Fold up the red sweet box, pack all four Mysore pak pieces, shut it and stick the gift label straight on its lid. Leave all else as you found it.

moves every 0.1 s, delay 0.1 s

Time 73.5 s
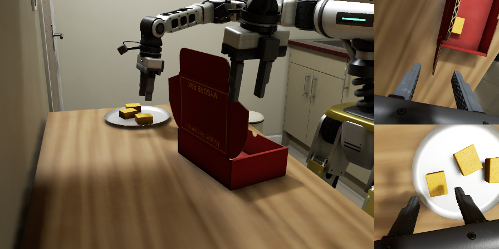C519 R469581550487599495462500592057e528515601 L531547431491599515587500550050e607499421

R496530498
R498519499
R499510499500500501497
R499504500500500501496
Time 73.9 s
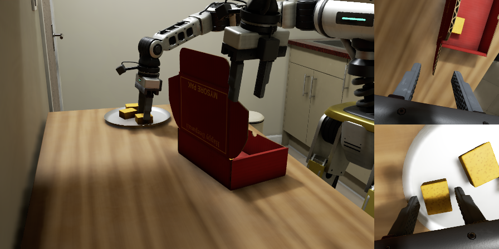C519 R467595549488599495463500593057e527520596 L530547431492599515587500550050e607499421

R500501500500500500500
R500500500500500500497
hold
R500500500500500500497
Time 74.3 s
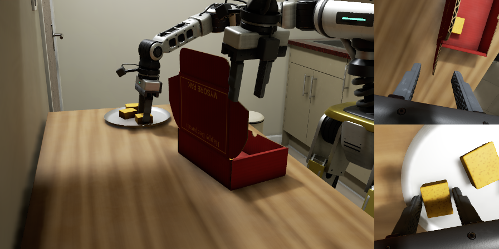C519 R467596549487599495463500593050e527521596 L530547431492599515587500550050e607499421

hold
R500500500500500500497
hold
R500500500500500500497
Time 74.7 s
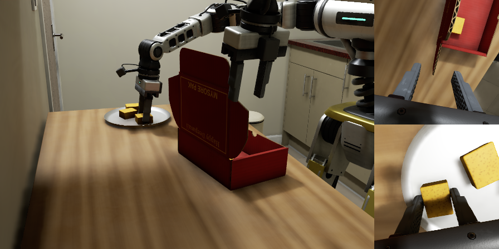C519 R467596549487599495463500593044e527521596 L530547431492599515587500550050e607499421

hold
R500500500500500500497
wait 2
R500496500
R500480500
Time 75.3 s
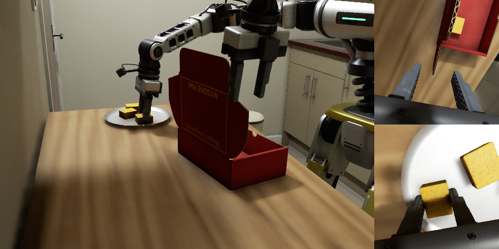C519 R467596549487599495463500593040e527521596 L530547431492599515587500550050e607499421

R501463499500499500500
R509456493500498500500
R518459484500497500500e503479507
R532472472
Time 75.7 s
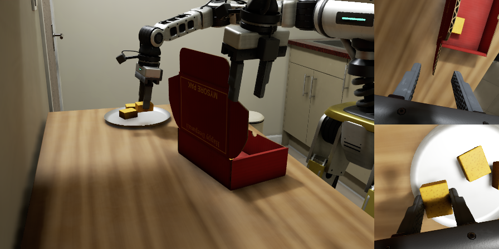C519 R468584548487599495461500592040e528516599 L530547431492599515587500550050e607499421

R543485462500498499500
R549492458500497499500
R549493457500497500500e496492487
R548494456500498500500
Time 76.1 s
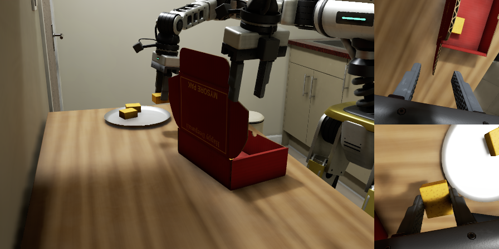C519 R485575534487599494458500591040e528511599 L530547431492599515587500550050e607499421

R546495454500498500500
R541497450500497499500
R535500445500497499500e492498454
R526502440e495497447
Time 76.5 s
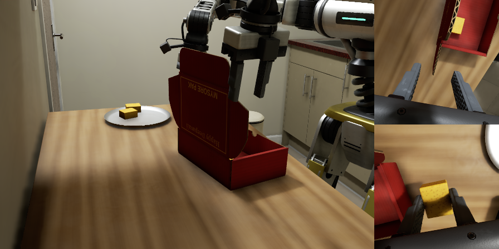C519 R505573515487599494455499589040e525508588 L530547431492599515587500550050e607499421

R520504438499498500500e498502441
R515505437499497500500e503505439
R512506441e508505442
R507504462500498500500e507506464
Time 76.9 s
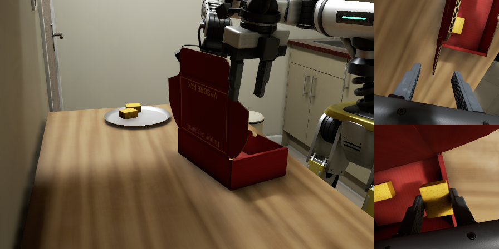C519 R514574489488599493452500588040e525509564 L530547431491599515587500550050e607498421

R502501486e503503487
hold
hold
hold
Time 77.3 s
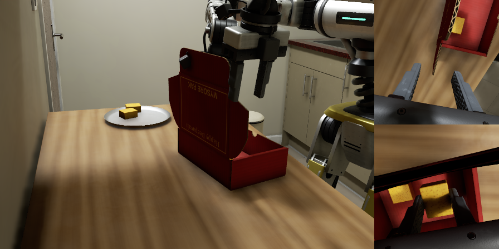C519 R516576479488599494450500587040e527510554 L530547431492599515587500550050e607499421

hold
R499520500
R498539500
R499545501
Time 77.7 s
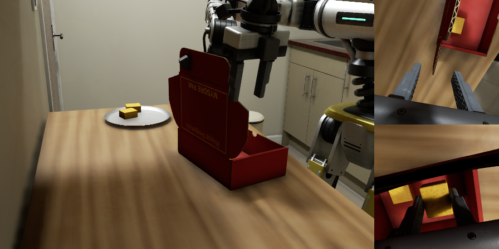C519 R516578479488599493450500587040e527512554 L530547431491599515587500550050e607499421

R500537500
R501526500e502511496
R500515500500500500514
R499506500
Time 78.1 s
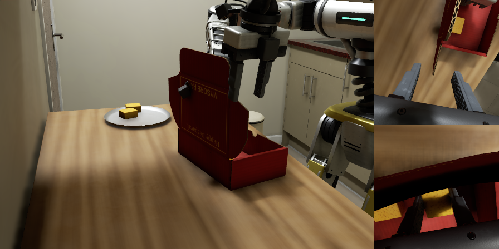C519 R516593479488599493450500587040e528520552 L530547431492599515587500550050e607499421

R500503501
R500500500
R500496500
R500477500
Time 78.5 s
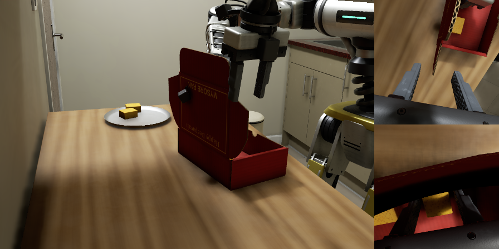C519 R516596480488599493450500587054e528521552 L530547431492599515587500550050e607498421

R500456502
R498449511
R495455524499501501500e494474528
R491471542499503502500e494478544
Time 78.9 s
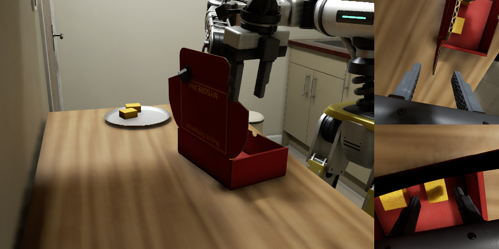C519 R516581481488599493450500587054e526514556 L530547430492599515587500550050e607498421

R489486556499504502500
R485495563500504501500
R482498563500504502503
R477501561500504502500e509499558
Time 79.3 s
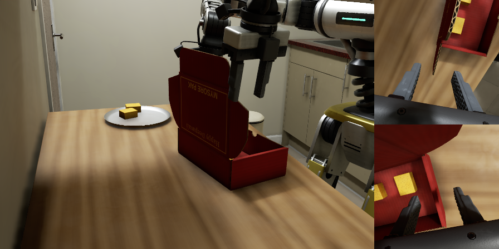C519 R511573503485598492455500589054e524508578 L530547431491599515587500550050e607499421

R473502559499504502500e512501551
R468504556499504502500e514505546
R466505555499504502500e515507540
R464506554500504503500e516505535
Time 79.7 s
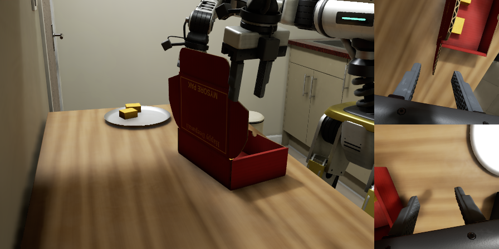C519 R499574527481598492460500592057e529509601 L530547431491599515587500550050e607499421

R463506554500504503500
R463505554499504502500
R463505554499504502500
R463506554499504503500
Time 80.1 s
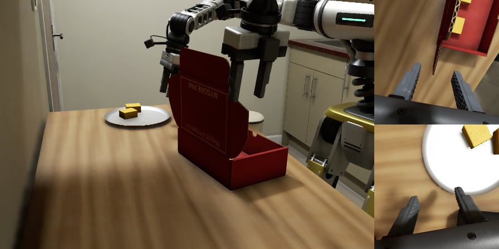C519 R483576550477597492465500594057e535511614 L530547430491599515587500550050e607499421

R463506553500504503500e509503512
R464505553500504503500e505501507
R466504550499504503500
R479503532
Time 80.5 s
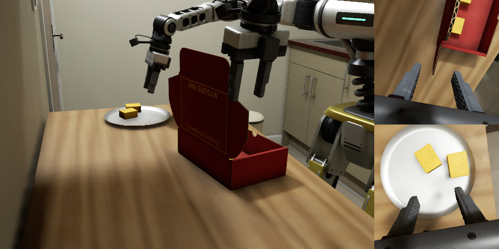C519 R467578573473596492470500596057e539513620 L530547431491599515587500549050e607499421

R492501511
hold
hold
hold
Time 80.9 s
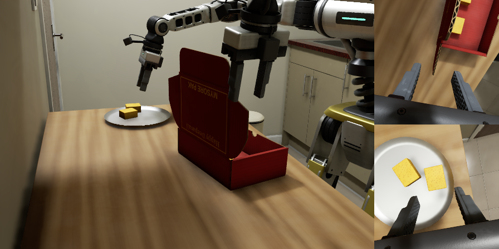C519 R462579581472596491472500596057e539514620 L530547430492599515587500550050e607499421

hold
R494518497500502500500
R487536496500503500500
R487540496
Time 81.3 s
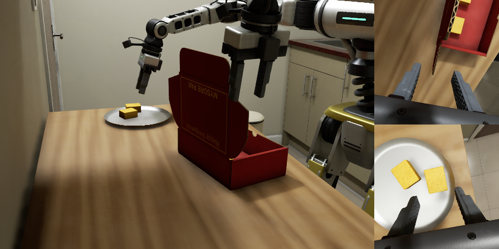C519 R460584580472596492474500597057e538515619 L531547431491599515587500550050e607499421

R491530497
R495518499
R497509500500500500497
R498503499500500500496
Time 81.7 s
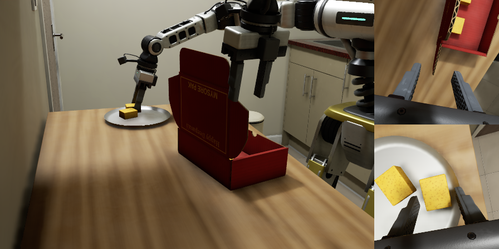C519 R457595579472596492475500597057e534520613 L530547431491599515587500550050e607499421

hold
R500500500500500500497
hold
R500500501500500500497
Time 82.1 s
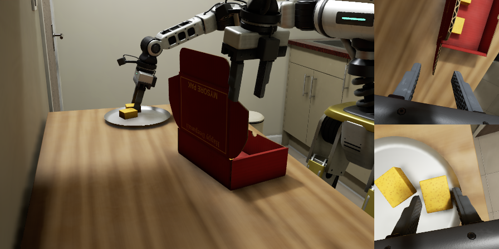C519 R456596579472596492475500597050e534520612 L530547431492599515587500550050e607499421

hold
R500500500500500500497
hold
R500500500500500500497
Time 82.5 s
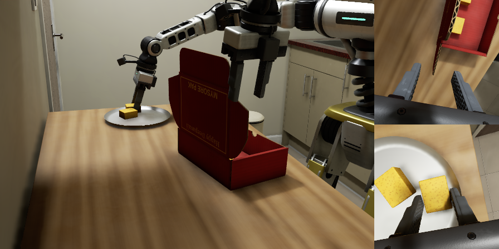C519 R456596579472596492475500597044e534520612 L530547431492599515587500550050e607499421

hold
R500500500500500500497
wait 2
R500497500
R500481500500499500500
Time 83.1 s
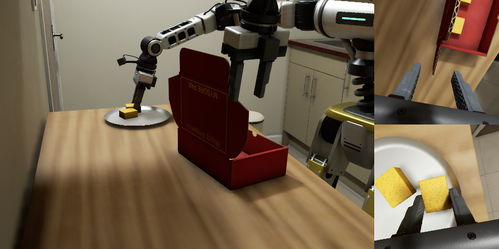C519 R456596579472596492475500597040e534520612 L530547431492599515587500550050e607499421

R501464499500498500500e504485508
R506457492500498500500e505482510
R514461482500497500500e507484509
R525473468500497500500
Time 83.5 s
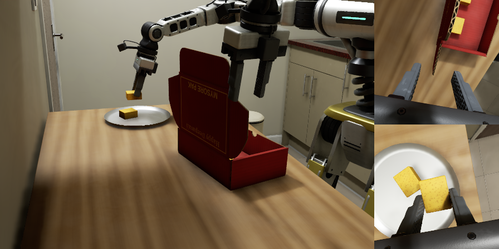C519 R458582577472596492473500596040e535515615 L530547431492599515587500549050e607499421

R534486457501497500500
R538493451500497500500
R539496450500497500500
R539497450500497499500e493495489
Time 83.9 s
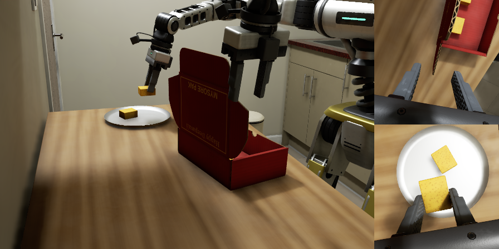C519 R472575559472595491468500595040e537512617 L530547430492599515587500550050e607499421

R539496449500496499500e490494484
R539496450500496500500e489494481
R539497450499497500500e488493477
R539497450499497499500
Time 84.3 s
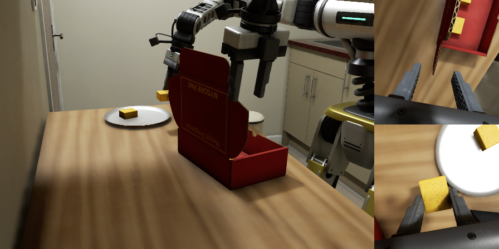C519 R489574538472595490463499593040e533510611 L530547431492599515587500550050e607499421

R539496450500497499500
R539497449500497500500
R538499449500497500500e487496456
R538500449500497500500e489496453
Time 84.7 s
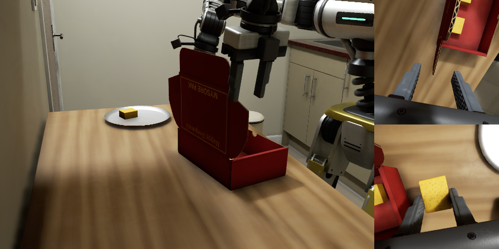C519 R506573517473596488459500591040e527508596 L530547431492599515587500550050e607499421

R537501449500497500500e493495449
R536503448499496500500
R536503448500496499500
R536502448500497499500
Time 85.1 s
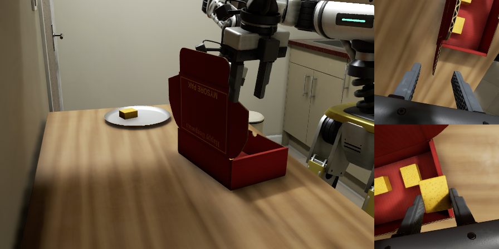C519 R522574495473596487455500589040e524507575 L530547430492599515587500550050e607499421

R537503449500497500500e508503445
R536503448499497500500e513501446
R534503451499497500500
R522502470
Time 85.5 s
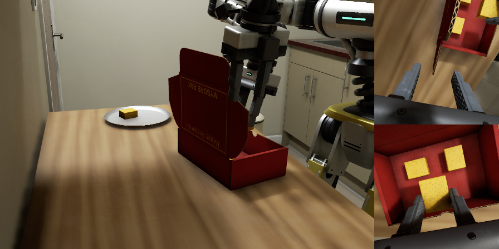C519 R538575473475596486451500587040e528508551 L530547431492599515587500550050e607499421

R508500489
hold
hold
hold
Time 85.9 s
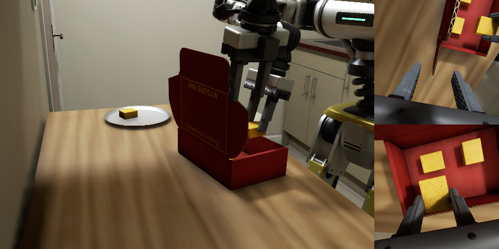C519 R542575468475596486451500587040e532509542 L530547431492599515587500550050e607499421

hold
R499520499
R500540498
R500545499
